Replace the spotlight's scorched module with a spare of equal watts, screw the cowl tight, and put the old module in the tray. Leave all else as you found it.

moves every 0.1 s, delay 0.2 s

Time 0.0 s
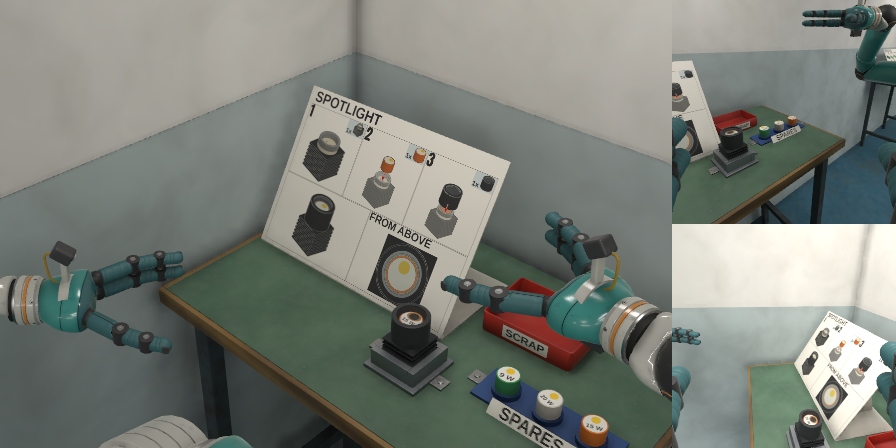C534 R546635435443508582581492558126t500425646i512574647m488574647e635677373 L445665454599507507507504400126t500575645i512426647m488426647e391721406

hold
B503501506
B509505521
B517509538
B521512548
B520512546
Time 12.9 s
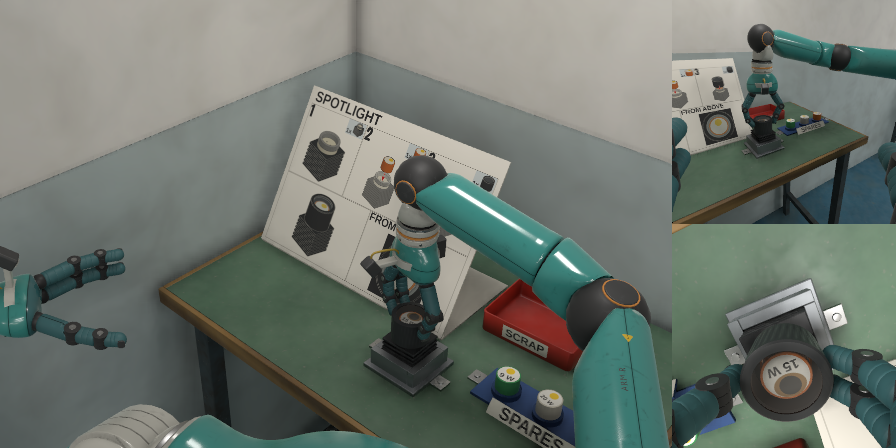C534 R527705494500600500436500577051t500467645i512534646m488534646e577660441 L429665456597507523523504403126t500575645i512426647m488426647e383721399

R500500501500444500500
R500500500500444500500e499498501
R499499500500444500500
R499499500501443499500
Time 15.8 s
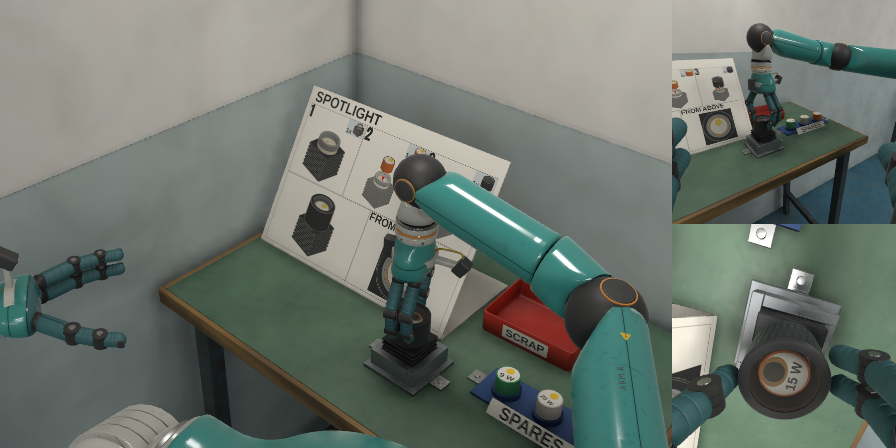C534 R527705495500600500440500420061t500461645i512539646m488539646e577660441 L429665456597507523523504403126t500575645i512426647m488426647e383721399

R499500499499557501500
R500500499500556501500e500498501
R500500500500556500500
R500500500500556500500
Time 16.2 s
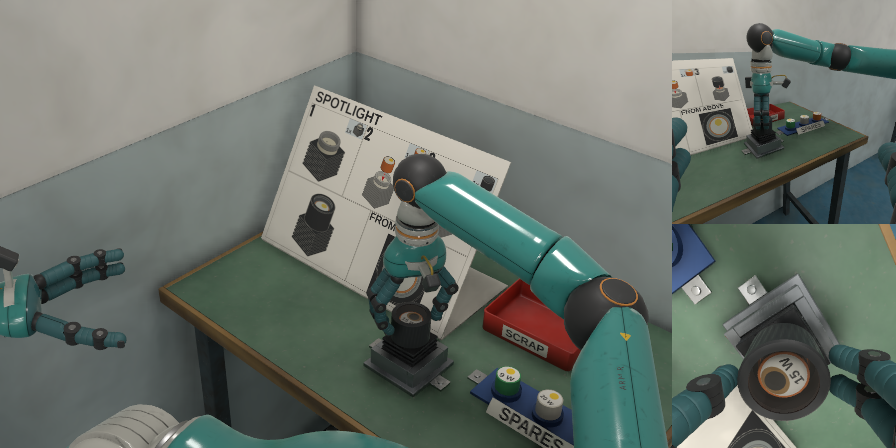C534 R527705494500600500400500492061t500461645i512539646m488539646e577660441 L429665456597507523523504403126t500575645i512426647m488426647e383721399

R500501499500557501500
R500500499500557501500e503498499
R500500500500556501500
R499499500500556500500
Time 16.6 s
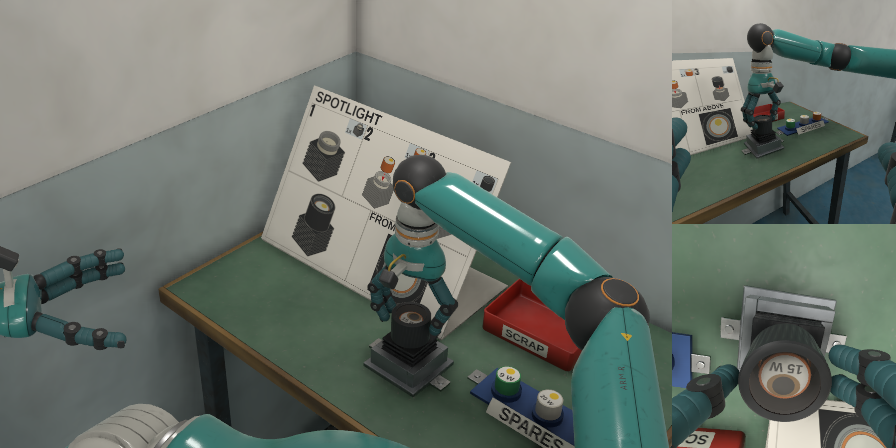C534 R527705494500600500428500569061t500461645i512539646m488539646e577660441 L429665456597507523523504403126t500575645i512426647m488426647e383721399

R499500500499557501500
R500500500499556501500
R500500500500556500500e501498499
R499500500500557500500
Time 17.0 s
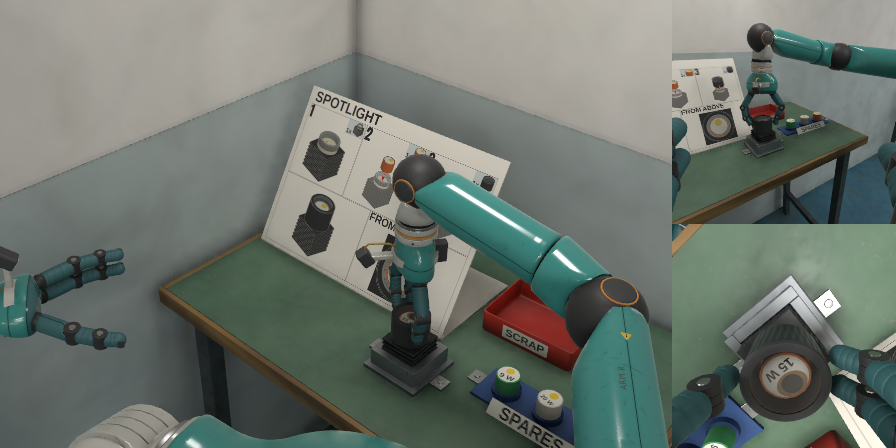C534 R527705494500600500503500600061t500461645i512539646m488539646e577660441 L429665456597507523523504403126t500575645i512426647m488426647e383721399

R499500500500557500500
R500500500500552501500
R500500500500533501500
R501500500500513500500
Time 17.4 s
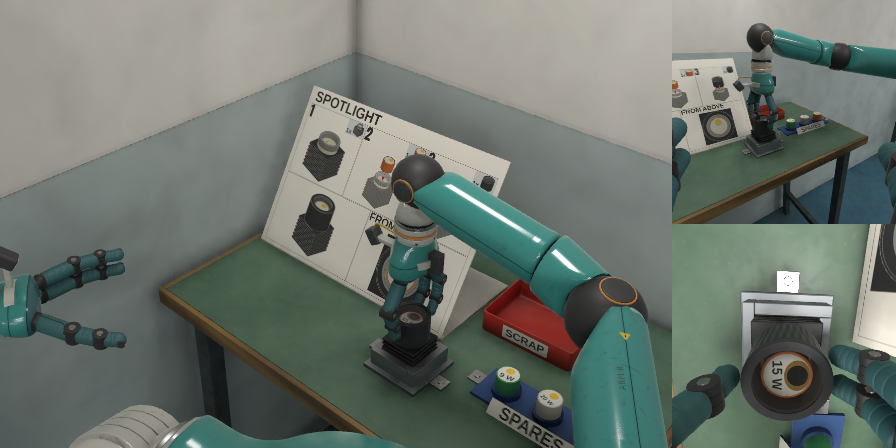C534 R526705494500600500575500566061t500461645i512539646m488539646e577660441 L429665456597507523523504403126t500575645i512426647m488426647e383721399

hold
hold
R499500500500499500500t500504500i500496500m500496500
R499500500500498500500t500505500i500495500m500495500
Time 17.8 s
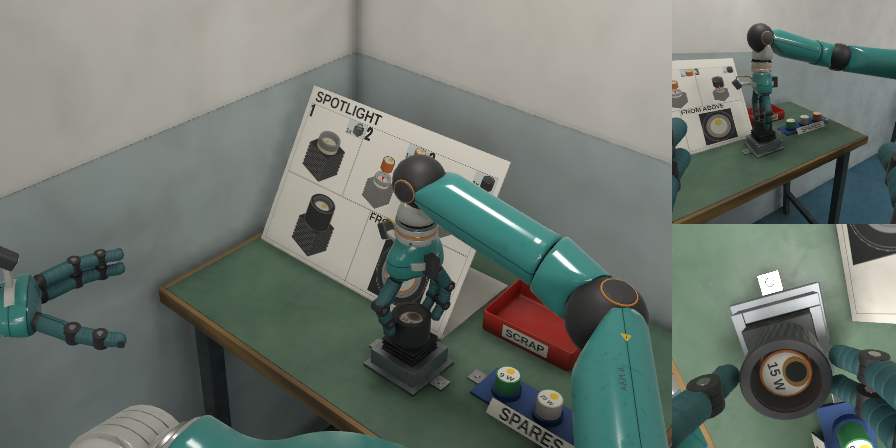C534 R527705494500600500582500557061t500461645i512539646m488539646e577660441 L429665456597507523523504403126t500575645i512426647m488426647e383721399

Rm500495500e501496499
R500500500500499500500t500505500i500500501m500500501
R500500500500499500500i500497500m500497500
R500500500500498500500t500515497i500488498m500488498
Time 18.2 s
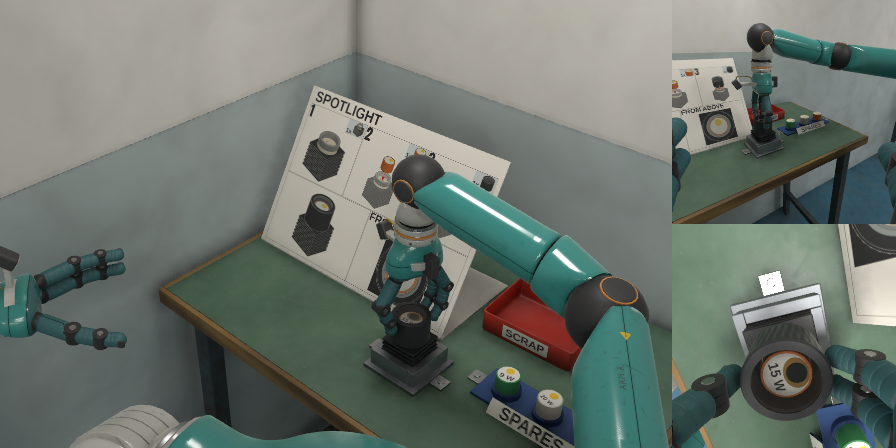C534 R526705494500600500581500559055t500464645i512536646m488536647e577659441 L429665456597507523523504403126t500575645i512426647m488426647e383721399

R500500500500498500500t500525493i500479495m500479495
R500500500500493500500t500528491i500477495m500477495
R500500500500475500500t500529490i500476494m500477494
R500500500500455500500
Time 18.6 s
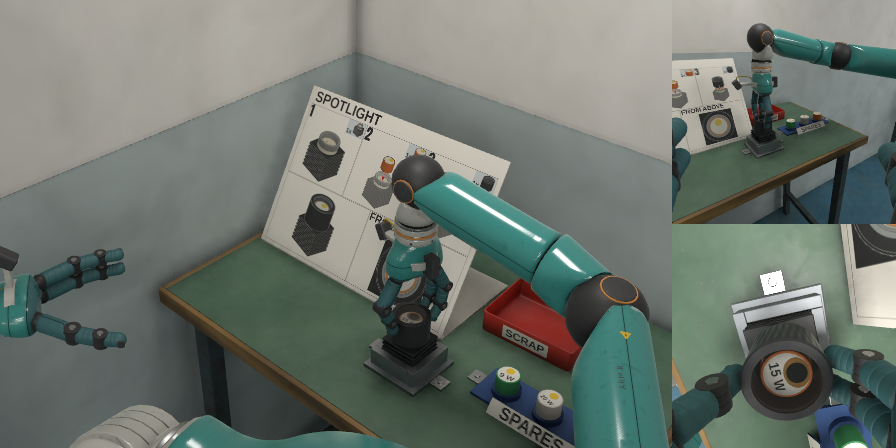C534 R526705494500600500578500563051t500466645i512535646m488534646e577659441 L429665456597507523523504403126t500575645i512426647m488426647e383721399

R500499500500446500500
R500499500500444499500e500498499
R500500500500444499500
R500500501500444500500
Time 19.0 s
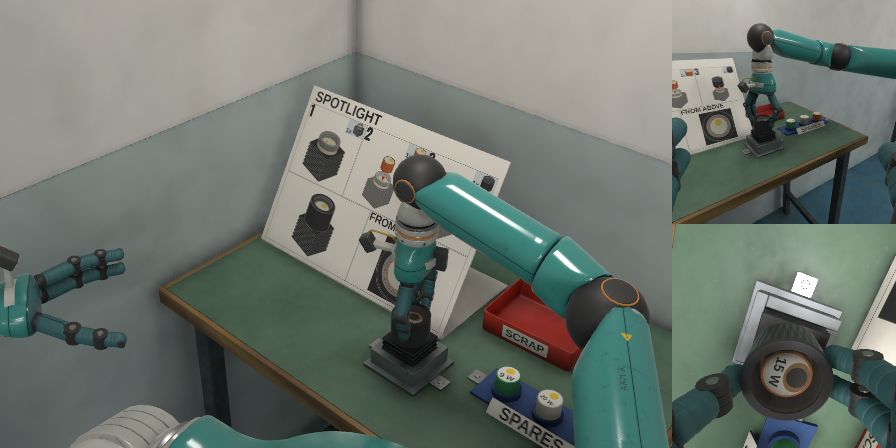C534 R527705494500600500515500599051t500467645i512534646m488534646e577660441 L429665456597507523523504403126t500575645i512426647m488426647e383721399

R500500501500443500500
R500500500501444500500e502498500
R500499500501443500500
R499499501500443499500
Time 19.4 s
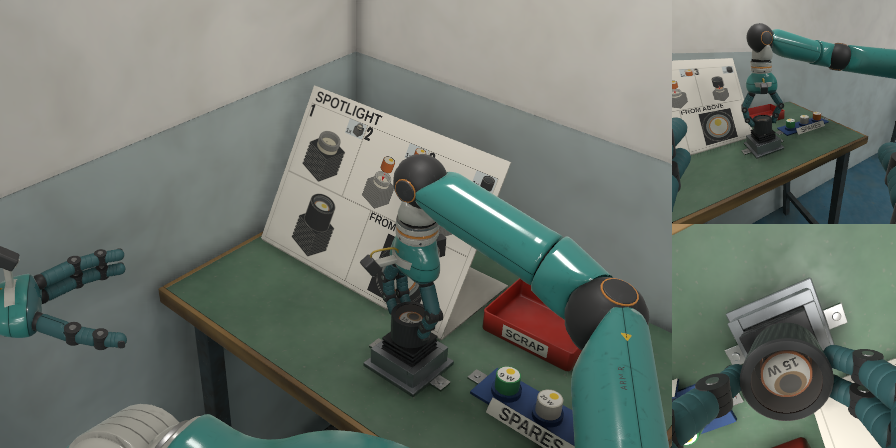C534 R527705494500600500437500578051t500467645i512534646m488534646e577660441 L429665456597507523523504403126t500575645i512426647m488426647e383721399

R499500501500444499500
R499500500500444500500
R500500500500444500500e501498499
R499500500501443500500
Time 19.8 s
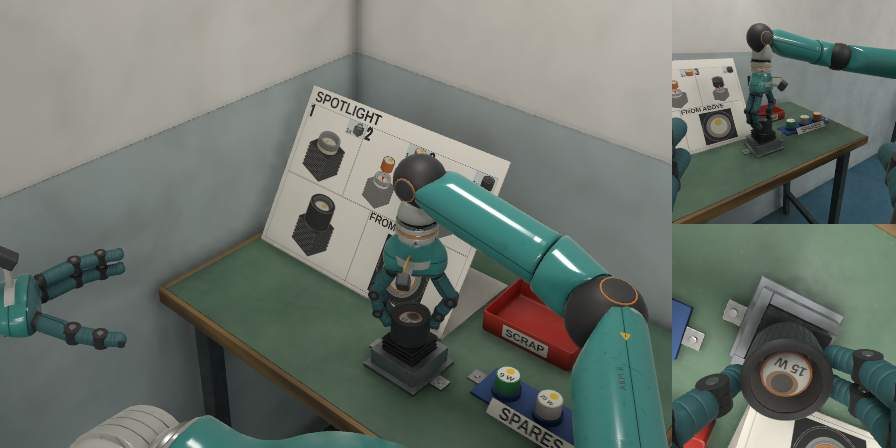C534 R527704495500600500400500505051t500467645i512534646m488534646e577660441 L429665456597507523523504403126t500575645i512426647m488426647e383721399

R499500500501443500500
R499500500500443499500
R499500500500444499500
R499499500500444499500e500497499
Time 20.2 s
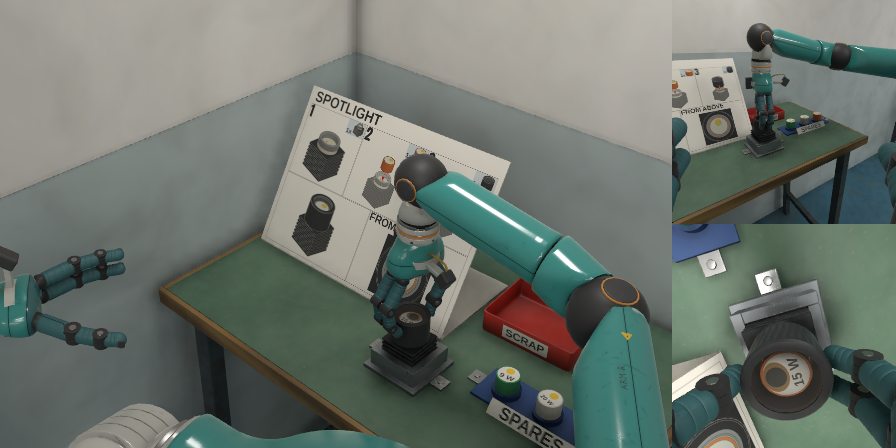C534 R527704495500600500430500429051t500467645i512534646m488534646e576660441 L429665456597507523523504403126t500575645i512426647m488426647e383721399

R500500500500444500500
R500500500501443500500
R500500499501444500500
R500500499501447499500
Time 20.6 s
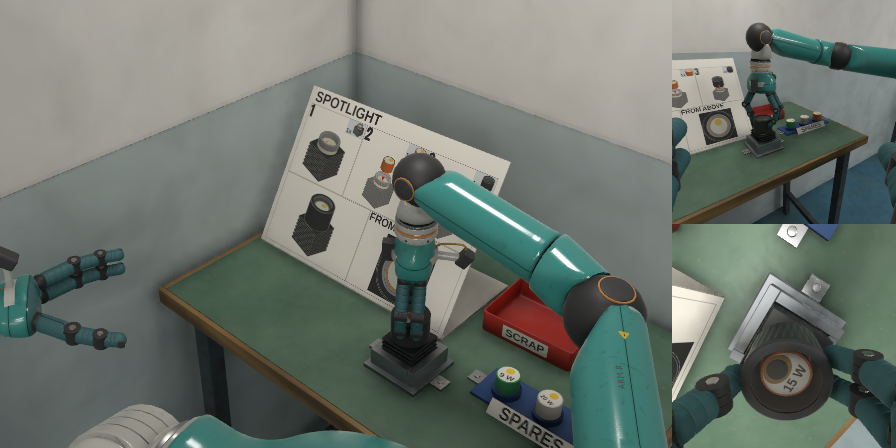C534 R526704495499600500505500400051t500467645i512534646m488534646e576660441 L429665456597507523523504403126t500575645i512426647m488426647e383721399

R500500500500467499500e499497500
R499500500500488500500
R500500500
hold
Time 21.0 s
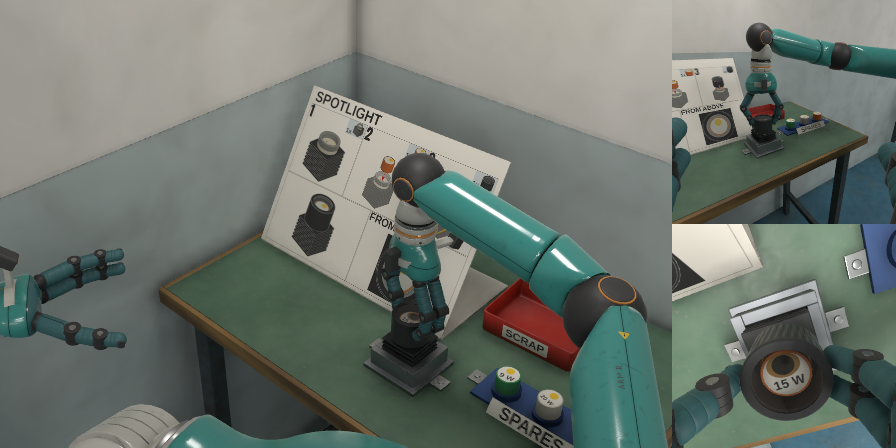C534 R526704495500600500553500415051t500467645i512534646m488534646e576659441 L429665456597507523523504403126t500575645i512426647m488426647e383721399

Rt500522494i500482496m500483496
Rt500508498i500494499m500494499
Rt500499500i500501500m500501500
R500500500500502500500t500498500i500502500m500502500
R500500500500506500500t500497500i500503500m500503500
R500500500500525500500t500497500i500504500m500504500
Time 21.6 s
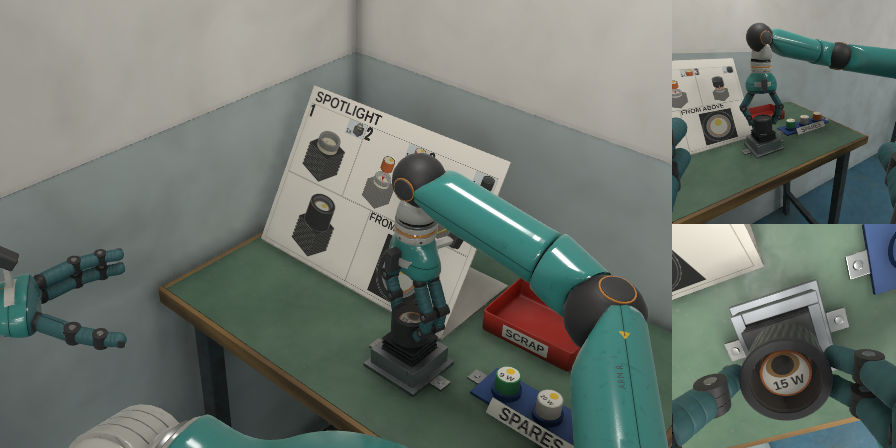C534 R526704495500600500552500415055t500464645i512536646m488535646e576659441 L429665456597507523523504403126t500575645i512426647m488426647e383721399

R501500500500545500500
R501500500500554501500t500498500i500501500m500502500
R500500500500556501500e501498500
R500500500500556500500t500499500
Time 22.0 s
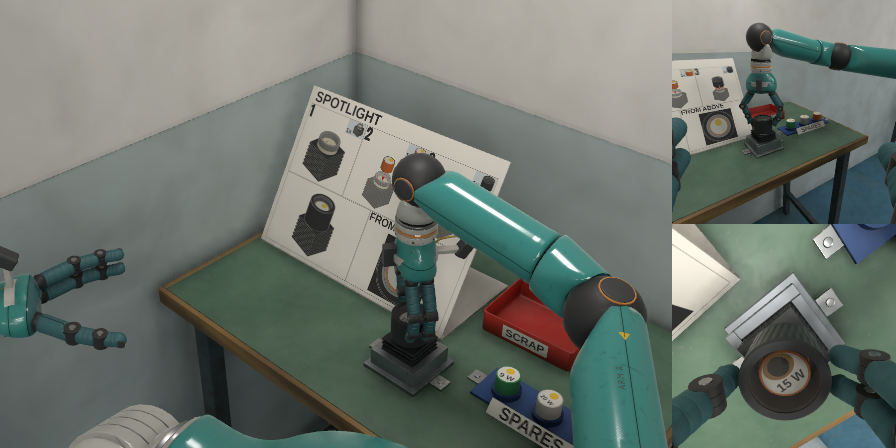C534 R527704495500600500499500400061t500461645i512539646m488539646e577660441 L429665456597507523523504403126t500575645i512426647m488426647e383721399

R500499500500557500500
R500500499500557501500
R501500500500557501500e500498501
R501500500499556500500
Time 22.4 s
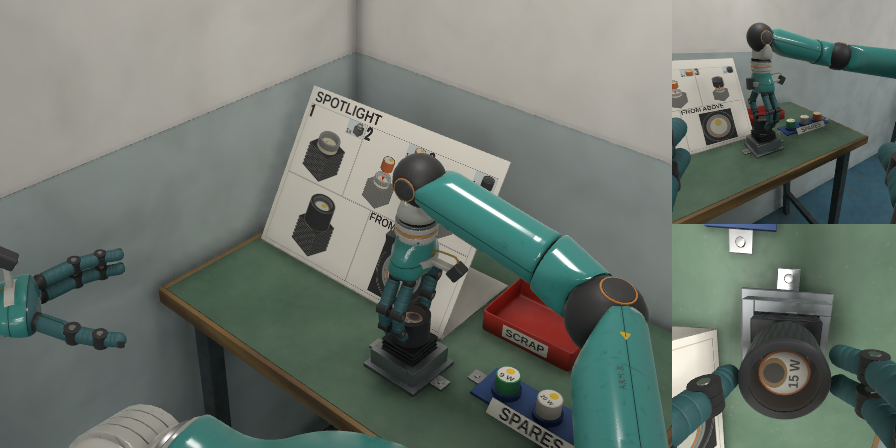C534 R527704495500600501424500435061t500461645i512539646m488539646e577660441 L429665456597507523523504403126t500575645i512426647m488426647e383721399

R500500500499556500500
R499501499500557501500
R500500499500557501500e503499499
R501500500500556501500
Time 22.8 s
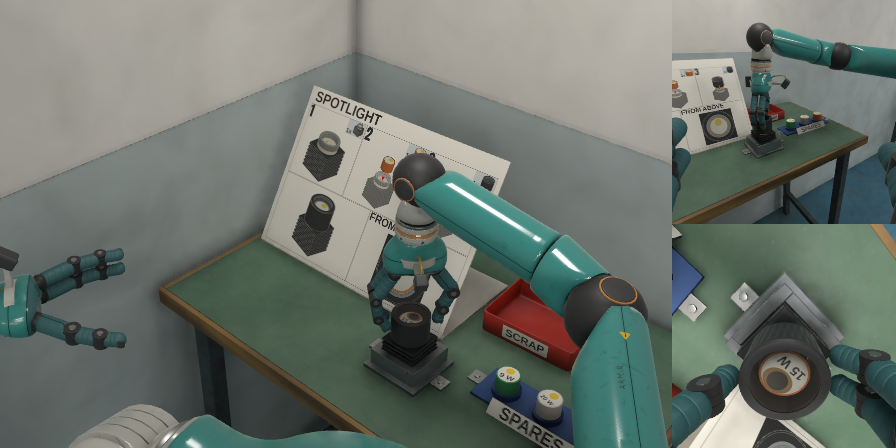C534 R527704494500600500401500513061t500461645i512539646m488539646e577660441 L429665456597507523523504403126t500575645i512426647m488426647e383721399

R500499500500556500500
R499500499499557500500
R499500500500556501500e500498500
R500501500500557501500
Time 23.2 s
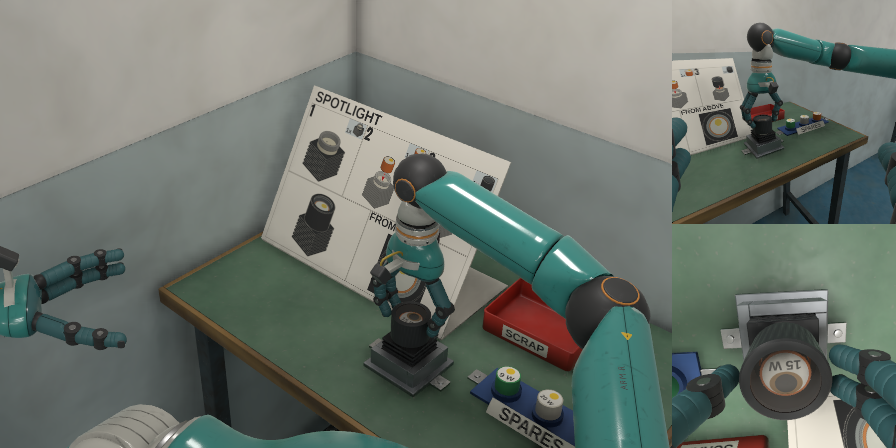C534 R527704494500600500443500582061t500461645i512539646m488539646e577660441 L429665456597507523523504403126t500575645i512426647m488426647e383721399

R500500500500557501500
R499500500499556500500
R499499500500556500500e499497500
R499500500500557500500
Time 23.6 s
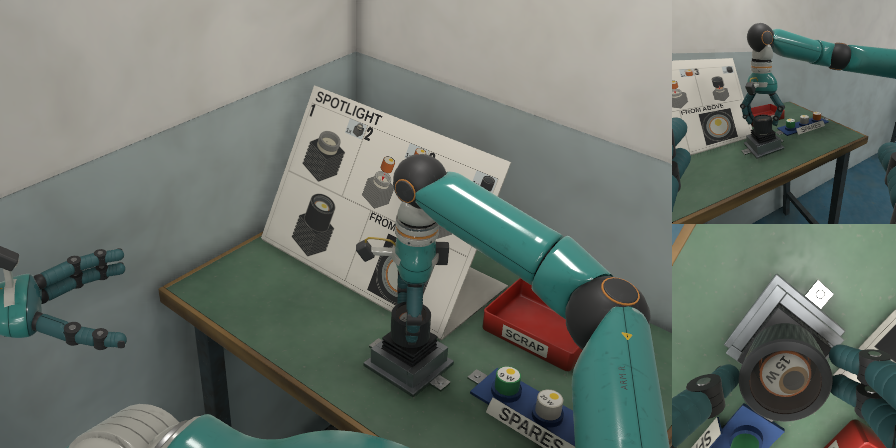C534 R527704494500600500524500597061t500461645i512539646m488539646e576660441 L429665456597507523523504403126t500575645i512426647m488426647e383721399

R501500500500553501500
R500500500500533501500
hold
hold
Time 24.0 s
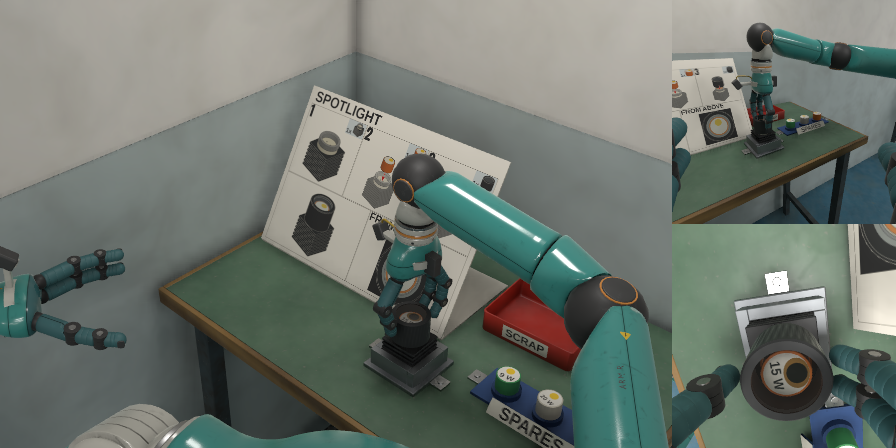C534 R526704494500600500581500559061t500461645i512539646m488539646e577660441 L429665456597507523523504403126t500575645i512426647m488426647e383721399

hold
Rt500505500i500495500m500495500
R500500500500499500500
Ri500495500m500495500
R500500500500499500500t500505500i500500501m500495500
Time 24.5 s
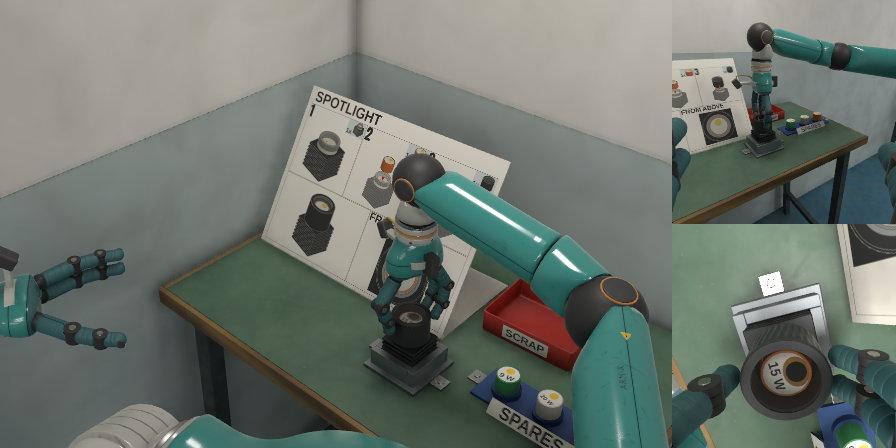C534 R526704494500600500581500558056t500464645i512536646m488536646e577660441 L429665456597507523523504403126t500575645i512426647m488426647e383721399

Rt500505500i500496500
R500500500500498500500t500516497i500487498m500488498
R500501500500497500500t500526492i500478495m500480495
R500501500500493500500t500528491i500478495m500478495
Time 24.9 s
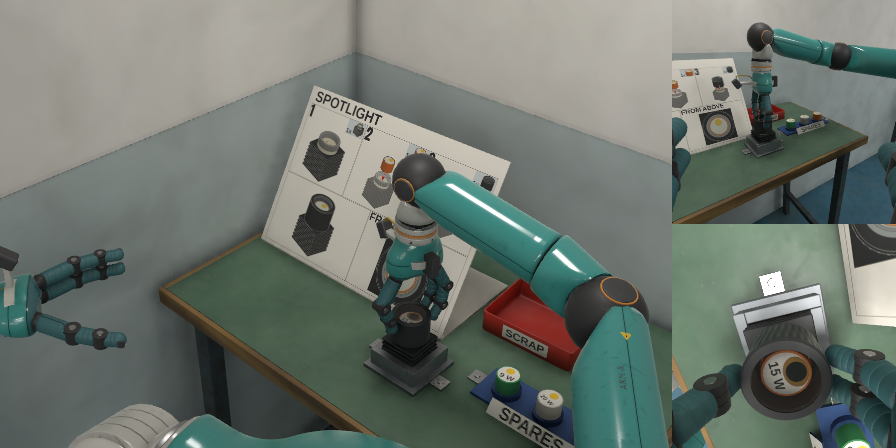C534 R526704494500600500580500559052t500466645i512535647m488535647e577660441 L429665456597507523523504403126t500575645i512426647m488426647e383721399

R500500500500475499500t500529490i500476494m500477494
R500500500500455499500e499497500
R501500500500446500500
R501500500500444500500
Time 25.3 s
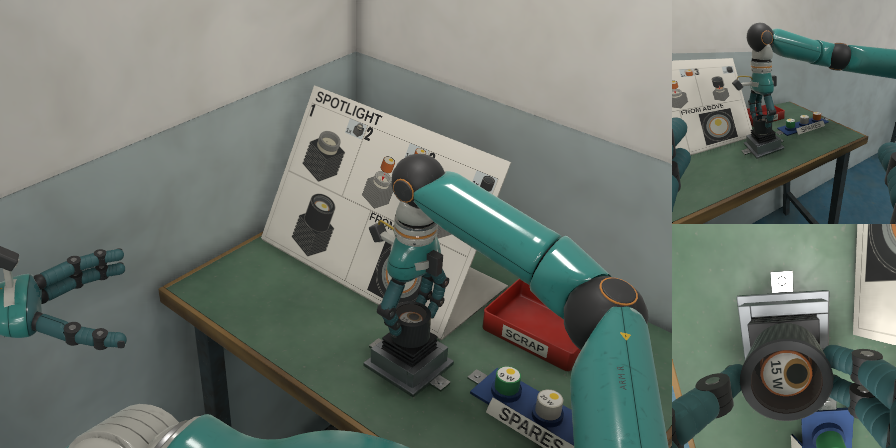C534 R526704494500600500554500584050t500467645i512534646m488534646e576659441 L429665456597507523523504403126t500575645i512426647m488426647e383721399

R500500500500444500500
R500500501500443499500
R500500501501444499500e500497500
R500500501501443500500
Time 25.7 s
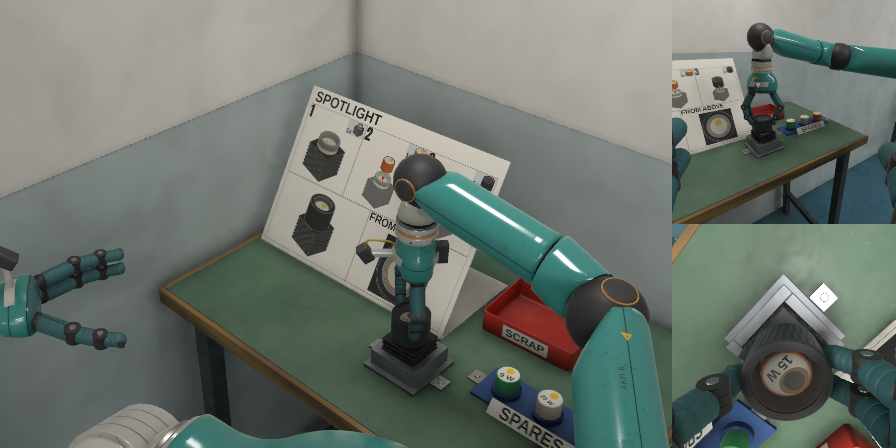C534 R527704494500600500474500597050t500467645i512534646m488534646e577660441 L429665456597507523523504403126t500575645i512426647m488426647e383721399

R500500501500443500500
R499500501500444500500
R499500501500444499500
R499500501501444499500e501497499
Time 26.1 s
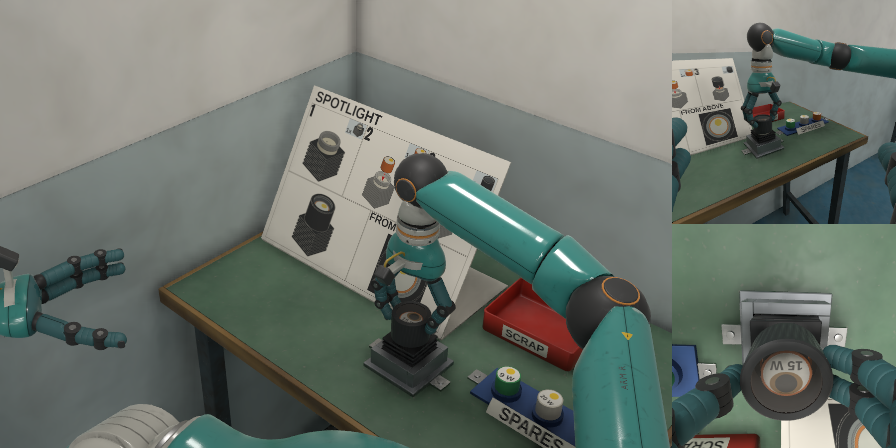C534 R527704494500600500411500545050t500467645i512534646m488534646e577660441 L429665456597507523523504403126t500575645i512426647m488426647e383721399

R499500501501443500500
R499500500500443500500
R499500500500444499500
R499500500500444499500
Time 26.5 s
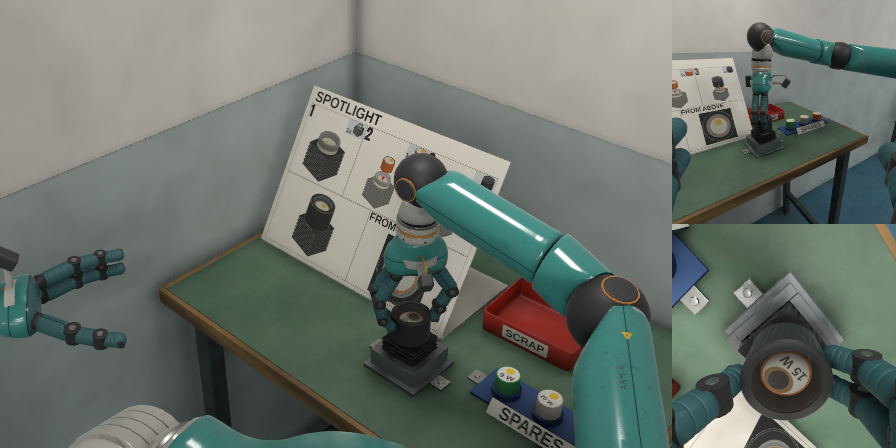C534 R527704495500600500407500464050t500467645i512534646m488534646e577659441 L429665456597507523523504403126t500575645i512426647m488426647e383721399

R499500500500444500500e498498501
R499500500500444500500
R499500500501443500500
R499500500501444499500
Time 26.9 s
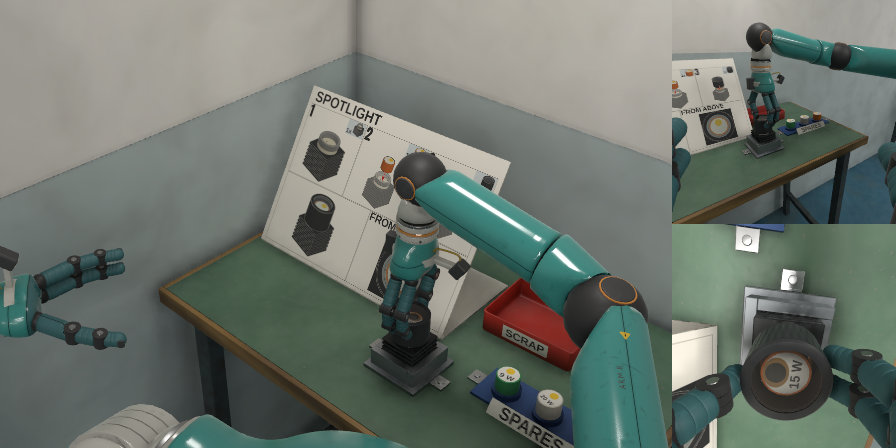C534 R527704495500600500465500406050t500467645i512534646m488534646e576659441 L429665456597507523523504403126t500575645i512426647m488426647e383721399

R499500500501444499500e500498500
R499500500500448500500
R500497500500467500500
R500495500
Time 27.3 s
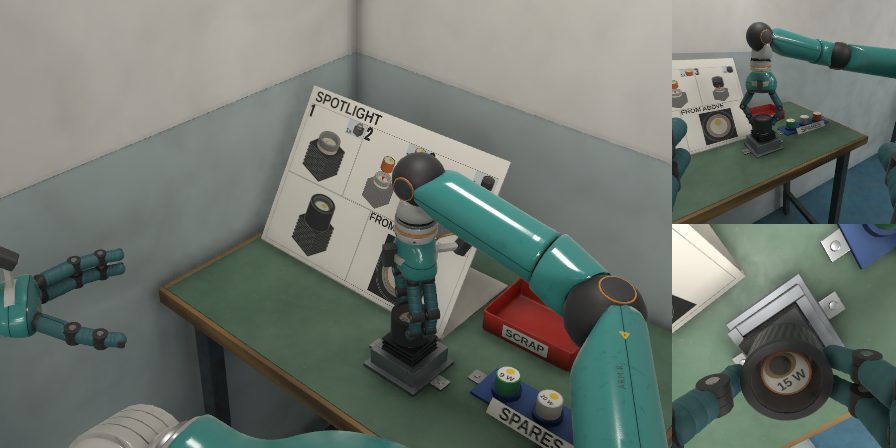C534 R526704495500600500544500410050t500467645i512534646m488534646e576659441 L429665456597507523523504403126t500575645i512426647m488426647e383721399

R500495500500498500500
hold
hold
hold
